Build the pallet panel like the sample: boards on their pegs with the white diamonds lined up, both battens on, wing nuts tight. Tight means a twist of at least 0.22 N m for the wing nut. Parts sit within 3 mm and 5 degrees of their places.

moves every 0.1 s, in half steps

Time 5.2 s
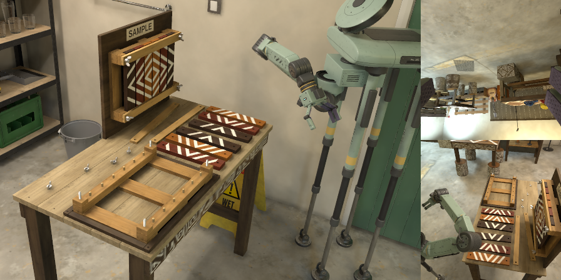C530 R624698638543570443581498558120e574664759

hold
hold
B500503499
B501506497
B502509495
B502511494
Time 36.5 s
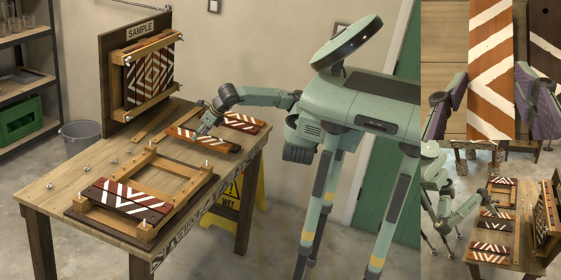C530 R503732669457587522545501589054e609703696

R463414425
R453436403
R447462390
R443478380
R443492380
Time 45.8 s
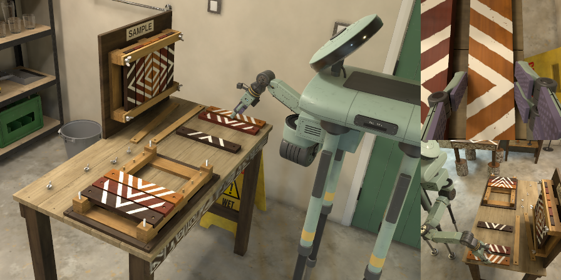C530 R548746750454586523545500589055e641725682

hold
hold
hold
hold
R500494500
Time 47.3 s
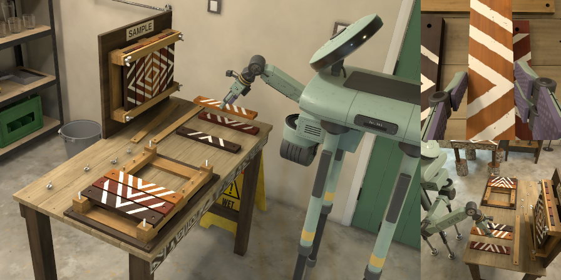C530 R530719716455586524545499589054e637709687

R440502381
R438502380
R438500380
R438500380
R441500384499500502500
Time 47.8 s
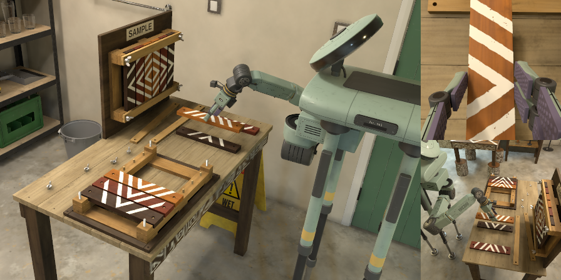C530 R514719684455586524546499589054e622700693

R440500381
R438500377
R439500383e381456504
R439500378
R440498381
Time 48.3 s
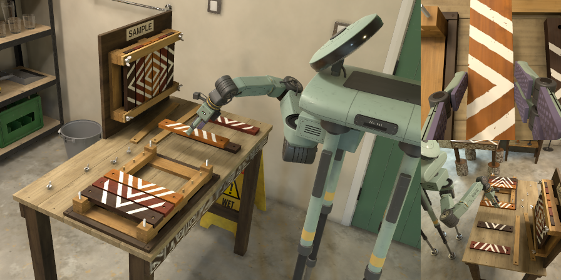C530 R497720652454586524546499589054e592687695

R441498384
R440498381
R438498377
R438500380
R440504381e381478426
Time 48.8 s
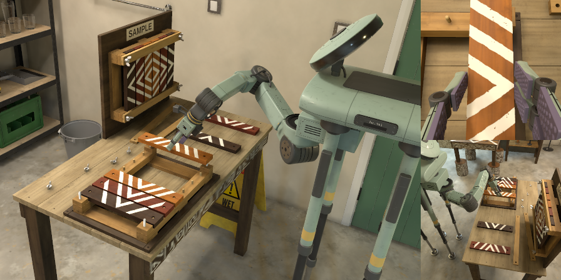C530 R481720620455586524546499589054e557674681

R440508381
R443520388
R450530403
R464540430
R478542462
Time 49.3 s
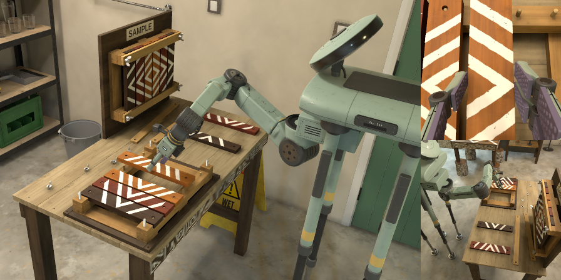C530 R467726592454586524546499589054e532673660

R491526488
hold
R502500501
hold
hold
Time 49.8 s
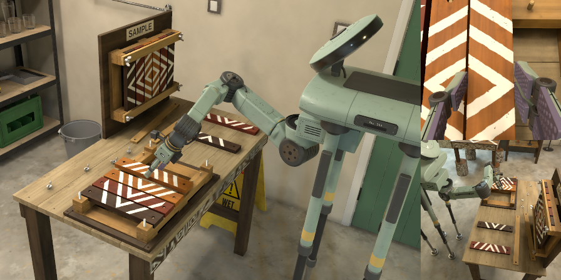C530 R466730591454586524545500589054e530674659

R499500502
R499502502
R499512502
R499518502
R500514500
hold
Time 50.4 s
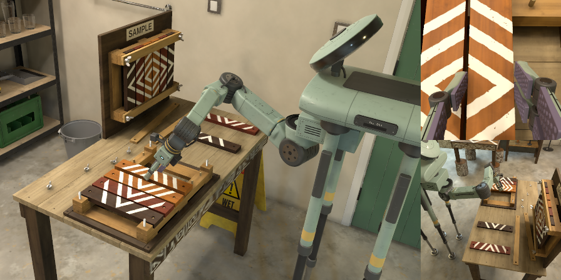C530 R465733591454586524545500589054e530676660

hold
hold
R500500500500500500510
hold
hold
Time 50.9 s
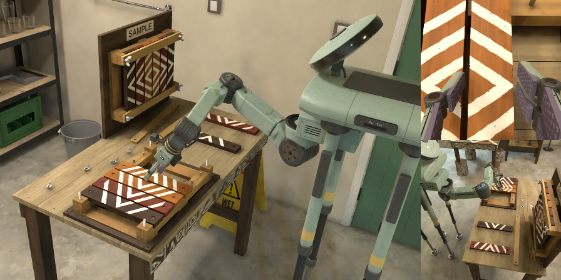C530 R466733591454586524545500589064e529676660

hold
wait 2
R506476510499500497500
R513456526
R532458563497500494500
R551474599494500490500e580508584
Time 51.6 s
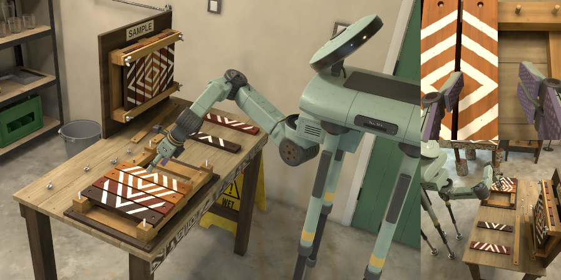C530 R469726597456587523545500589064e535673665

R561488622493500489500e601524597
R561496624495500488500e609526587
R563500625496502486500e614530579
R562500623494502487500
R563502625494500487500
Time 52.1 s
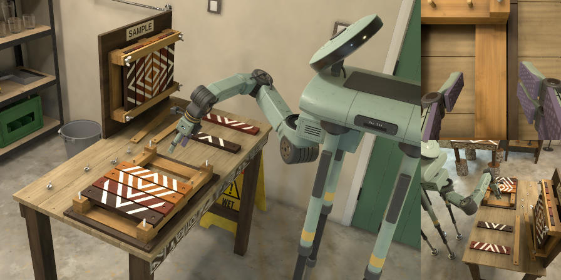C530 R486724630465592517546500589064e565681687

R564502628495500485500
R563502625495500485500
R564502624494500487500
R563502625495500488500e597534513
R563502625496500486500e586532507
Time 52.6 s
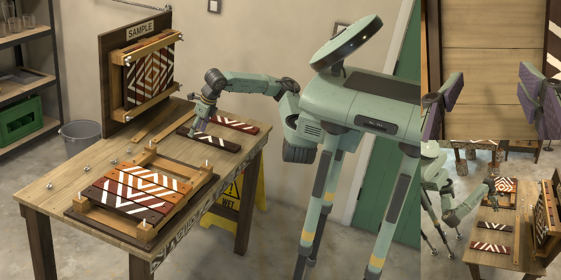C530 R503724664476596511545501589064e595690695

R563502625495502485500e588500496
R562500623494502487500e576482489
R564500624495500488500e560488489
R563502625496500486500e552480487
R561502622495500488500e539472486
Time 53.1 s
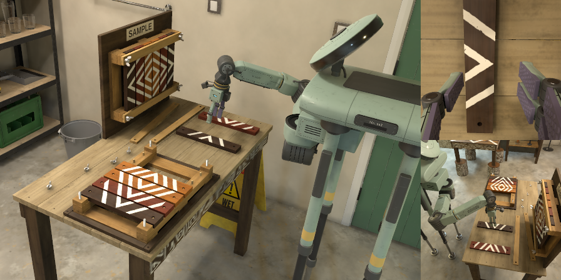C530 R520725697488599505545501589064e615689693

R561500624495500488500e525478489
R561500622495500488500e513470489
R558500618498500487500e502472492
R548498596499500490500
R535500571498500492500
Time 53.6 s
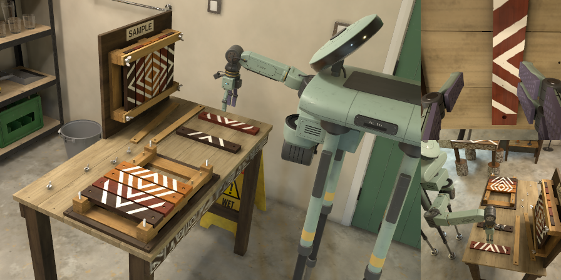C530 R537725728498600500545501589064e618684691

R517502538
hold
hold
R498500499
hold
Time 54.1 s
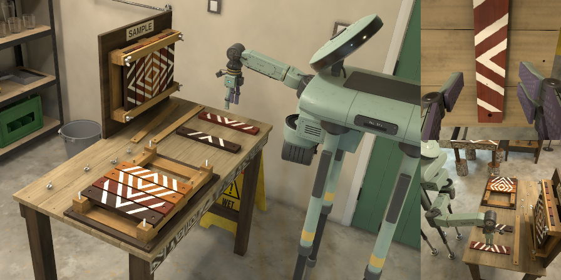C530 R539725733500600500545500589064e617684691

hold
R498500499
hold
R498500499
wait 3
R500526500
R500554500
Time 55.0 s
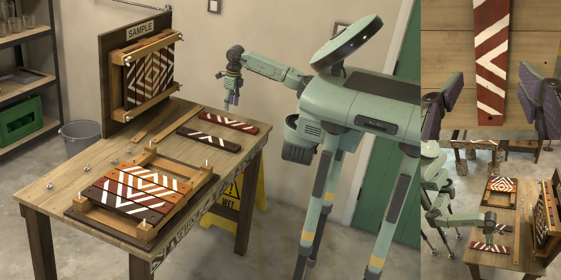C530 R539729733500600500545500589064e617684691

R500578500
R500584500
R501572498
R500550500
R500524500
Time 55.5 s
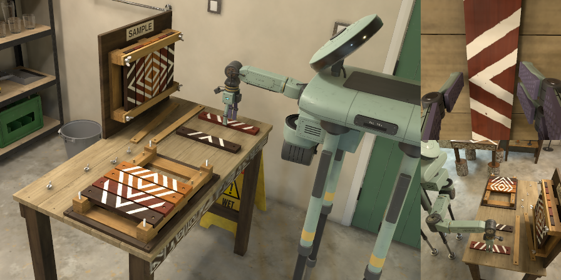C530 R539746733500600500545500589064e619693693

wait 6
R502500501
hold
hold
hold
R500500500500500500476
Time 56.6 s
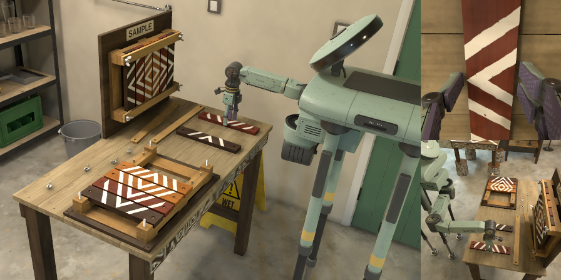C530 R539746733500600500545500589064e619694693

hold
hold
hold
hold
hold
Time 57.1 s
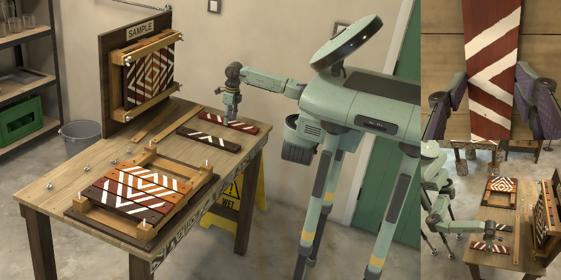C530 R539746733500600500545500589054e619694693

hold
hold
R500484500
R500458500
R498424496
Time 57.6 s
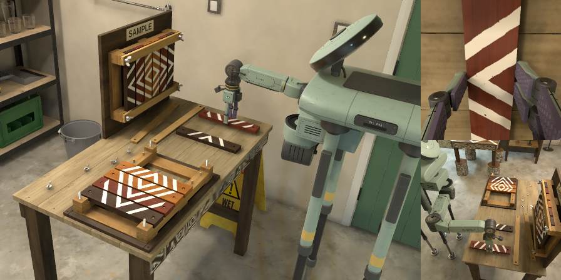C530 R539742733500600500545500589054e619692692

R495394492500496500500
R485394470500478500500
R468420437500456500500
R453452410500436500500
R448482400500428500500e481488500
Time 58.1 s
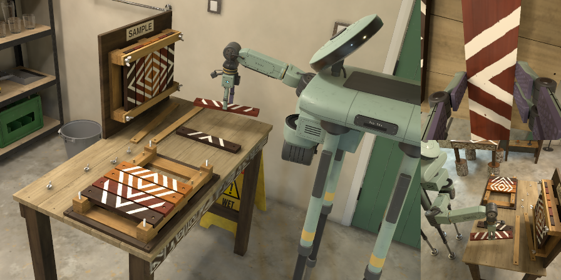C530 R532720721500600501517499599054e615681691

R446496394498426499500e476478497
R444500390498424499500e467484501
R446500391498424499500
R444502390498422499500
R444500390499424502500
